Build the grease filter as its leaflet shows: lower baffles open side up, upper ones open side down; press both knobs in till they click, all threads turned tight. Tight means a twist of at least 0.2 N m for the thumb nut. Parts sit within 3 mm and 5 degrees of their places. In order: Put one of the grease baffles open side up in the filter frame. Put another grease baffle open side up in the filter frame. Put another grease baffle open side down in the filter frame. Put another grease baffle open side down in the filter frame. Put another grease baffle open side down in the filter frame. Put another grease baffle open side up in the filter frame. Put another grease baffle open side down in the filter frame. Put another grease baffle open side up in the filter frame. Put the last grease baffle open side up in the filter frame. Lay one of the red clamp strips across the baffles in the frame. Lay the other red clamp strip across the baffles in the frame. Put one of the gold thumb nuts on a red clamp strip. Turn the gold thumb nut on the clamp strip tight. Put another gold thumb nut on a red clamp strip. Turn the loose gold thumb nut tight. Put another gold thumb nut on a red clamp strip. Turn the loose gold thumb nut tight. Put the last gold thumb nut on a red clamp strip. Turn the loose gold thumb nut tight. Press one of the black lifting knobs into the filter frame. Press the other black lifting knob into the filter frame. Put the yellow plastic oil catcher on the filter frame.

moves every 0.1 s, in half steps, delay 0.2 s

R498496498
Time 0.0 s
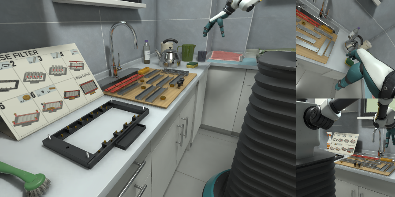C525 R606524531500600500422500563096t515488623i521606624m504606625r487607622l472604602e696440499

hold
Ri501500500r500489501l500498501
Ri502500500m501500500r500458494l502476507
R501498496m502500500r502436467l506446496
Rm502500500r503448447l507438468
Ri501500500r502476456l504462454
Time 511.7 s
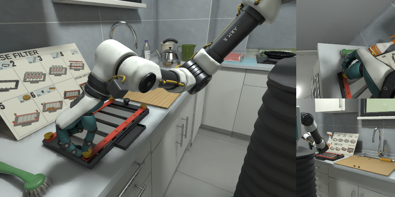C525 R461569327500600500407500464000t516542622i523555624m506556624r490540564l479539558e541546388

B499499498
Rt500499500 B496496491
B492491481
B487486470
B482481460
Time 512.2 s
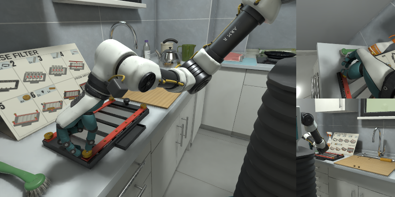C525 R461569329500600500406500465009t515535625i524559626m506559625r490540566l478539559e541546390

B478477451
B474474443
B471472437
B469470433
B468469430
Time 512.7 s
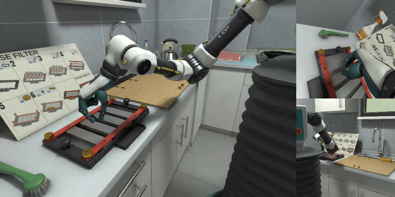C525 R460569369500600500402500480010t515534625i524559626m506559625r490540566l478539559e548546417

B467468427
B467468427
B467468429
B469470433
B471472437
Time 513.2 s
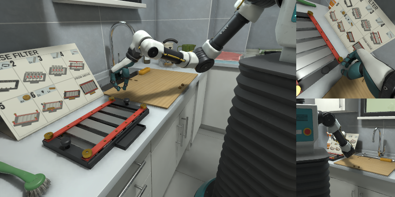C525 R472569433500600500400500505010t515534625i524559626m506559625r490540566l478539559e569546456

B475475444
B478478451
B483482461
B487486470
B492491480
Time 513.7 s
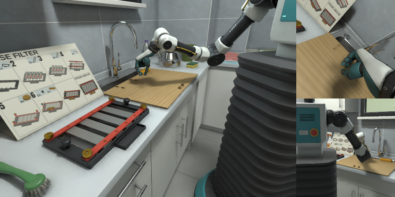C525 R495569484500600500404500527010t515534625i524559626m506559625r490540566l478539559e595546485

B496496491
hold
hold
hold
hold
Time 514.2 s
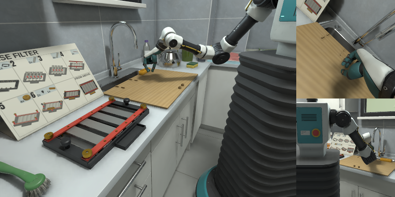C525 R504569497500600500406500533010t515534625i524559626m506559625r490540566l478539559e603546492

hold
hold
hold
hold
R497496524500502500500
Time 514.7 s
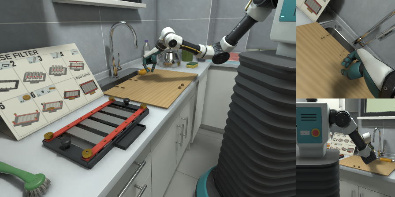C525 R504569497500600500406500533010t515534625i524559626m506559625r490540566l478539559e603546493

R493498554500506500500
R490498587500510500500
R487498607500512500500
R486498619500512500500
R484498621500512502500
R484496617502512502500
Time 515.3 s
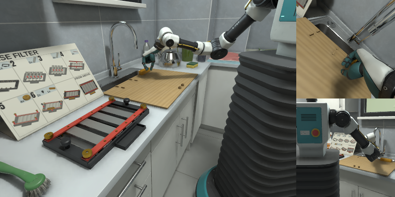C525 R502570511501600500407501538010t515534625i524559626m506559625r490540566l478539559e603539501

R485496611502512502500
R488496589502510500500
R493498566502508500500
R497498534
hold
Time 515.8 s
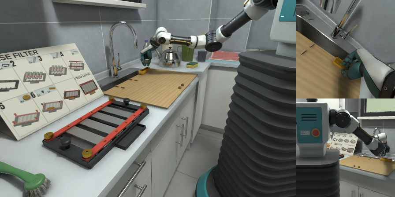C525 R498570539500600499411500546010t515534625i524559626m506559625r490540566l478539559e598530508

hold
hold
hold
R503512496
R505530495
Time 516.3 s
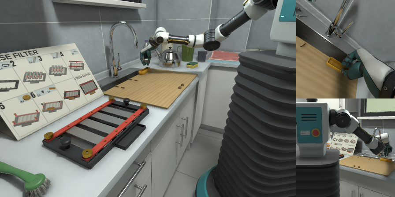C525 R497570543500600500412500548010t515534625i524559626m506559625r490540566l478539559e596529508

R505540495
R505538497
R502530498
R502524498
R502510498
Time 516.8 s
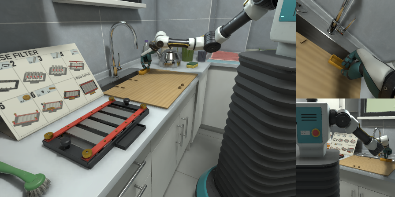C525 R497577543500600500412500548010t515534625i524559626m506559625r490540566l478539559e596532505

R502502498
hold
hold
Rt500506500i500494500
hold
Rt500506500i500493500
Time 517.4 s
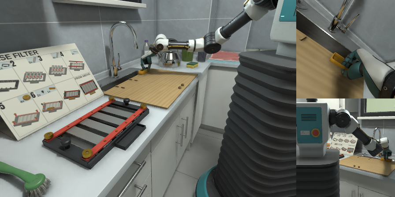C525 R498580543500600500412500548010t515534625i524559626m506559625r490540566l478539559e595533504

Rt500504500i500497499
Rt500504498i499494498m500499500r500500499
Rt501510496i498492497m500497499r500500497l501500498
Rt502515493i497489495m500494497
Rr500500497l501501497
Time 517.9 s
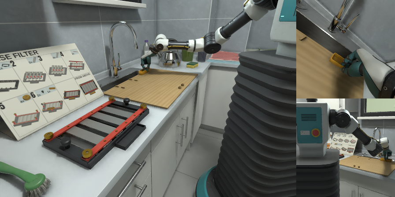C525 R497580543500600500412500548001t515541625i524556627m506557624r490540566l478539559e595533504

Rt502515494i498489496m500494498r500500497
Rl501500498
R502486498r500500497l500500498
R502466498i497490496l500500498
R502448486500504502500
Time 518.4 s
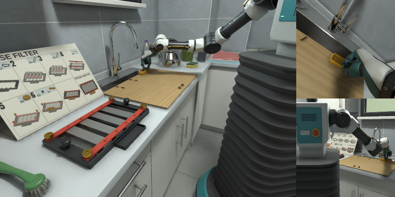C525 R498581543500600500412500548000t515542624i525554626m507555624r490540561l479540556e595533504

R503438462500512502500t502516494i497492497m499494497r500501497l500501498
R505450430500522502500
R506470400502532500500
R506488382502538502500m499493496r500501499l500501498
R505496376502542502500
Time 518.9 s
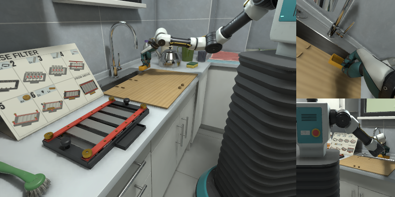C525 R498570534499600500417499556000t515542624i524554626m506556625r490541557l479541553e598533506

R505496376502542502500
R505498374502544500500r499501499
R505496376504542501500
R507498378504542501500
R505498390502536500500
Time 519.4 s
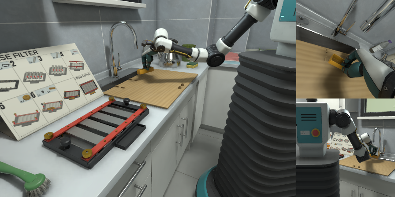C525 R499570506497600503441496581000t515542624i524554626m506556624r490542556l478542551e593547482

R504498412502528500500
R503496446502518500500
R504496474
hold
hold
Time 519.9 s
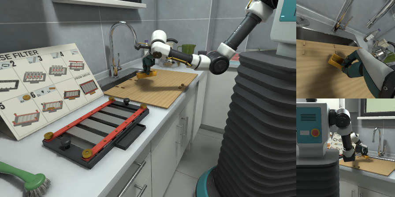C525 R500570485497600505463494593000t515542624i524554626m506556624r490542556l478542551e586551456

hold
B500500503
B500502511
B500504523
B499506536
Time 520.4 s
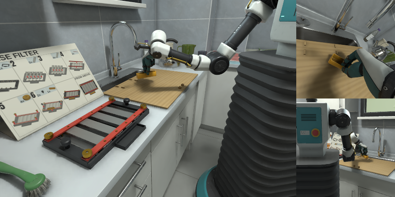C525 R499570484498600505462494592000t515542624i524554626m506556624r490542556l478542551e586551455

B499508548
B499510558
B499512566
B499513573
B498513577
